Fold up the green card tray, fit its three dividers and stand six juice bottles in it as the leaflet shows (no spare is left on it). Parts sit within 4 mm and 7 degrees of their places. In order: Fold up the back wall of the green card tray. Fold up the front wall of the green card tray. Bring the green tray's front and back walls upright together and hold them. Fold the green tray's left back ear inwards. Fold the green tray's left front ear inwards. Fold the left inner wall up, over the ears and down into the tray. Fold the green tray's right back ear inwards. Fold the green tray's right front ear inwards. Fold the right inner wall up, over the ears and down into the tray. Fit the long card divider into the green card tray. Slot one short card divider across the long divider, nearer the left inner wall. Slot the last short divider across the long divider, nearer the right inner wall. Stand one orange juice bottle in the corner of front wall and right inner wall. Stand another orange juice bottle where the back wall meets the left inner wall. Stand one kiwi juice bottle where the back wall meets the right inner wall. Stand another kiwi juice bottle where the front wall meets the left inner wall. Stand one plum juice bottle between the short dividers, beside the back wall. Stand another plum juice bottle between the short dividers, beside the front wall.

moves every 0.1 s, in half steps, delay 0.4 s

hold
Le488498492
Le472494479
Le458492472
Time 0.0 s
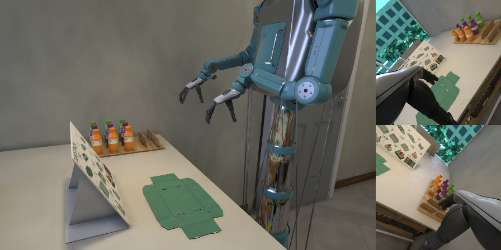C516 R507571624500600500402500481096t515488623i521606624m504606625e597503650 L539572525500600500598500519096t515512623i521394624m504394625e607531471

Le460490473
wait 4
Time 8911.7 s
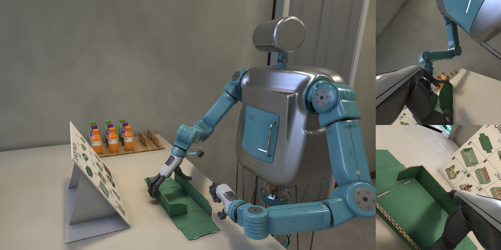C516 R489632482514599510417517447096t515463606i521630607m504630608e520595560 L529625450466571562534571438043t515493618i515414619m506456574e618597410

L453506495
L447508485
L442508486
L440506503
L445504521
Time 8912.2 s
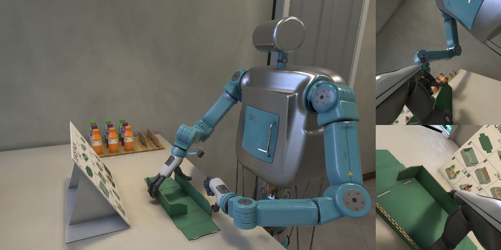C516 R489632482514599510417517446096t515463606i521630607m504630608e520595560 L523625459467571562533571437043t515493618i515414619m506456574e614599413

Rt504509506 L460502540t498500501
Ri500500501 L477502551
L494500553t498499501
L506502546
Rt503509507 L506502528
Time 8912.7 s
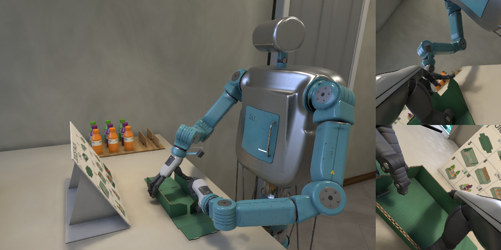C516 R489632482514599510417517447096t515464606i521630607m504630608e520595560 L509627460467571563533571437043t516493618i515414619m506456574e600599416

Lt500499499
Ri500498501
Rt503510507 Lt501500499
hold
Lt502500500
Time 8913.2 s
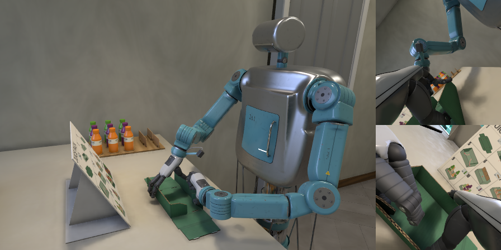C516 R489632482514599509417517446096t515463606i521631607m504630608e520595560 L508627471467571562533570437042t514493619i515414619m506456574e599601421

L500500500t502500500
hold
Lt502500500
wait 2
L496500478t501498496i500503495
L493498456t501495493i500505493e492486480
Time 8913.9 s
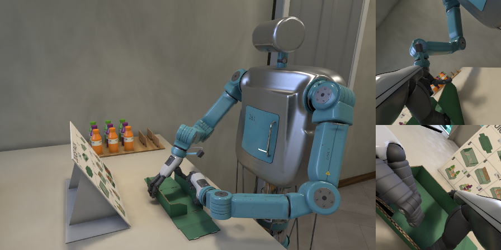C516 R489632482514599509417517447096t515463606i521630607m504630608e520595560 L509627471467571562533571437042t514492618i515414619m506456574e599601421

Ri500498500 L490498439t500495492i500504492e491482473
L492498431498500499500t500495493i500504493
L502494420492500494500t501495495i501504495
L512492414485500490500t500498500i500502500
Ri500501500 L517498417479500487500t501493499i501507498m500500498
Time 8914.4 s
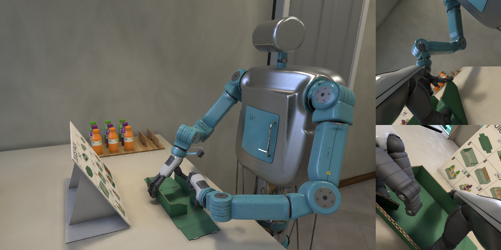C516 R489632482514599509417517447096t515463606i521630607m504630608e520595560 L508626468467571562533571437040t515491616i515416617m506456574e598600419

L516506428475498487500t500499499i500501499m500500499
L517518439471498486500t501494498i501505498m500500498
L517526448471498483500t500502499i500497500m500500501
Rt504511507 L517530453471496483500i500498500
Ri500499501 L515528456471496483500
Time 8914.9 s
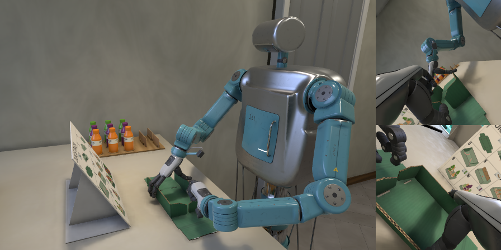C516 R489632482514599510417517447096t515463606i521629607m504630608e520595560 L510625446471578555536562431029t516484609i516423609m506456574e598594409

Rt504511508 L513524464476498486500
L509518473483498489500
Ri500499501 L504510487491500496500
L500504496496500498500
hold
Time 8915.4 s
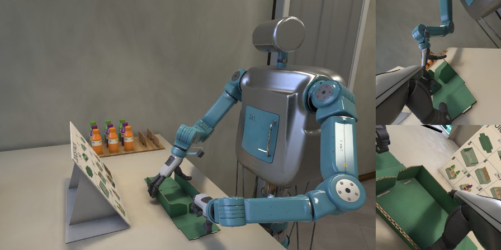C516 R489632482514599510417517447096t515463605i521630606m504630608e520595560 L515632432482593532546537419028t516483607i516423608m506456574e601588401

Ri500499502
hold
L498508499498500499500
Rt504511508 L498522499496500498500
Ri500498501 L497530501496500498500
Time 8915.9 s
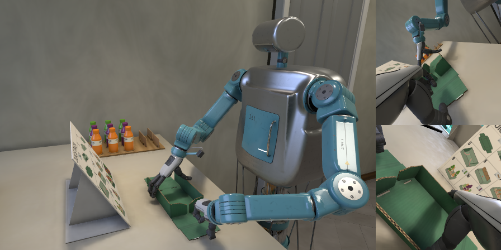C516 R489632482514599510417517447096t515463606i521630607m504630608e520595560 L517634428486596524548528417028t516483607i516423608m506456574e602586399

R504528502 L496528504496500498500
R504530500 L493520510
R507532499 L490508515
R505532498 L489508517
R505534498t505511508 L491508513
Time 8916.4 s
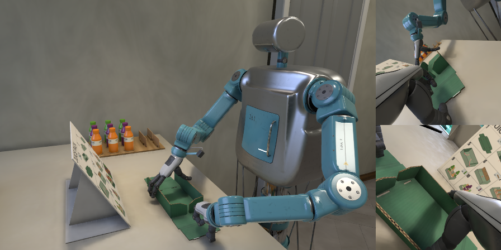C516 R489632482514599509417516446096t515463606i521630607m504630608e520595560 L517637428487597522548526416028t516483607i516423608m506456574e601587400

Ri501499500 L494506513
L494502513t499499499
Rt508511508 L493496514t499498499e495496497
L490488515
Rt509511507 L489478517t500496498
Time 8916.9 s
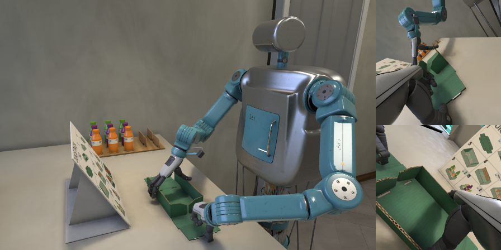C516 R490632481514599510417517446096t514464606i520630607m504630608e520595559 L515639430488597520548524416029t516484607i516423608m506456574e599587402

L488472523t500494497
Rt510511507 L486470529
R505532503 L483472534t500492496
Rt510512508i501500501 L486476520t500498499
Rt509512508 L492476507t500502501
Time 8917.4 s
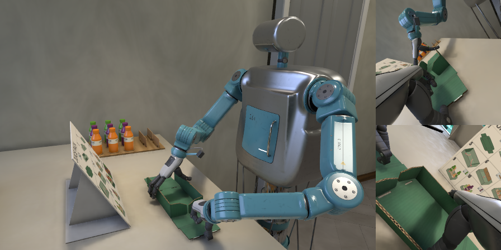C516 R490632481514598510418518446096t513464606i521629607m504630608e520595559 L515637431488597520549523416032t516487608i516423608m506456574e599586400

L499478497
L506478483502500501500
L513488471505500503500
Rt509513508 L516504468511500505500
Ri499498501 L511512474511500505500
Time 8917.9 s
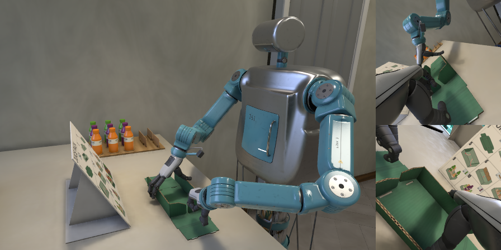C516 R489632481514598510418517446096t515463605i522630607m504630608e520595559 L512630437488597521548524416025t516480605i516423608m506456574e597585400

L504510487
L500504496
hold
hold
R508532502 L515514501497502496500
